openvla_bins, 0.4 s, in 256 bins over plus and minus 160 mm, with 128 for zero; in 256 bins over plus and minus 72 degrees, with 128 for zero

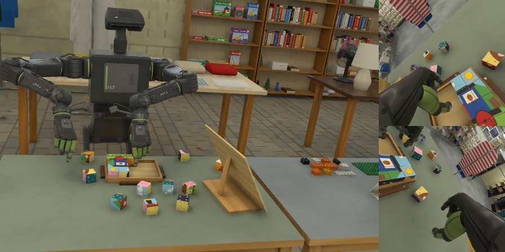R -467 110 1518, -25 94 22, 57 33 -75, 33, tips 15 14 125, 15 80 125, 6 43 74, -10 40 66, -21 39 59. L -213 127 1574, -14 87 47, -21 -49 84, 33, tips 15 -13 124, 14 -80 126, 7 -43 73, -10 -40 64, -22 -39 58. Base. Camera 742, 11 -94 -33

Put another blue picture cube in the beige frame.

192 144 134 109 121 155 88 128 128 128 128 128 128 128 128 128 128 128 128 128 128 128 195 118 171 126 125 127 88 128 128 128 128 128 128 128 128 128 128 128 129 128 128 128 128 128 128
